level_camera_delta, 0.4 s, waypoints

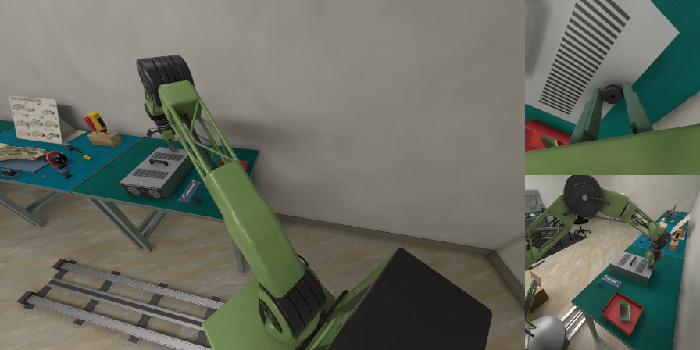R -539 600 887, 0 100 0, -63 0 77, 33. Camera 693, 0 67 74, 100 0 0

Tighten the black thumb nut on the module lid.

R500500500500423500500
